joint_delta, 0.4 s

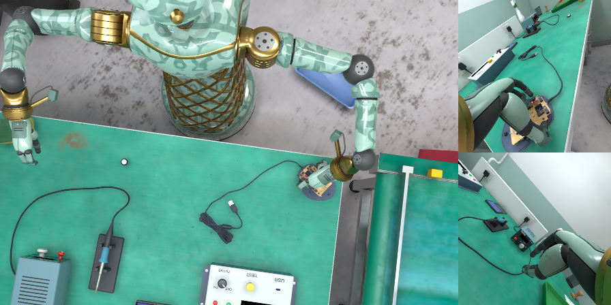R joints 158 109 50 123 75 62 -166, 398 -331 903, 40 5 -92, 91 11 40, 10, tips 12 23 105, 13 56 105, 5 37 62. L joints 93 90 77 84 -52 -66 -51, 336 361 763, -17 -18 -97, -79 61 3, 37, tips 13 -5 95, 13 -74 96, 5 -36 62. Torso joints 536. Camera 443 167 2066, -10 -2 -99, -14 99 -1

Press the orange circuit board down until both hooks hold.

R500500500500500500500501t500499500i500500500m500500501 L535508529507477448541501t500500500i500500500m500500500
